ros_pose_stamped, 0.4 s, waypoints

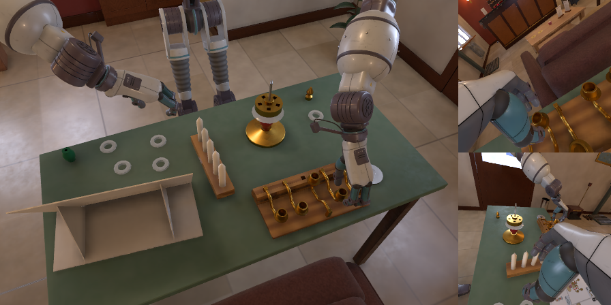R 535 -264 261, -28 17 -94, 49 87 1, 64, tips 22 16 153, 33 100 155, 9 100 154. L 880 192 96, -3 0 -100, -100 -2 3, 44, tips 22 -26 153, 34 -90 155, 9 -91 154. Base. Camera 1267 -291 941, -58 20 -79, 32 95 0
right_pose: {position: {x: 0.5353, y: -0.2638, z: 0.2615}, orientation: {x: -0.251, y: -0.953, z: -0.048, w: 0.161}}
right_gripper: {position: 0.0636}
right_thumb: {thumb_x: 0.0217, thumb_y: 0.0158, thumb_z: 0.1535}
right_index: {index_x: 0.0334, index_y: 0.0997, index_z: 0.1549}
right_middle: {middle_x: 0.0089, middle_y: 0.0999, middle_z: 0.1544}
left_pose: {position: {x: 0.8801, y: 0.1918, z: 0.0963}, orientation: {x: 0.715, y: -0.699, z: -0.010, w: 0.008}}
left_gripper: {position: 0.0443}
left_thumb: {thumb_x: 0.0216, thumb_y: -0.0257, thumb_z: 0.1530}
left_index: {index_x: 0.0336, index_y: -0.0903, index_z: 0.1546}
left_middle: {middle_x: 0.0093, middle_y: -0.0905, middle_z: 0.1541}
base: {forward: 0.0000, left: 0.0000, turn_left: 0.000}

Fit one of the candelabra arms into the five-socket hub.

right_pose: {position: {x: 0.5349, y: -0.2636, z: 0.2614}, orientation: {x: -0.251, y: -0.953, z: -0.048, w: 0.161}}
right_gripper: {position: 0.0634}
right_thumb: {thumb_x: 0.0218, thumb_y: 0.0159, thumb_z: 0.1535}
right_index: {index_x: 0.0334, index_y: 0.0996, index_z: 0.1549}
left_pose: {position: {x: 0.8805, y: 0.1914, z: 0.0836}, orientation: {x: 0.715, y: -0.699, z: -0.009, w: 0.007}}
left_gripper: {position: 0.0447}
left_thumb: {thumb_x: 0.0217, thumb_y: -0.0253, thumb_z: 0.1531}
left_index: {index_x: 0.0336, index_y: -0.0904, index_z: 0.1546}
left_middle: {middle_x: 0.0092, middle_y: -0.0906, middle_z: 0.1541}
base: {forward: -0.0001, left: 0.0000, turn_left: 0.000}
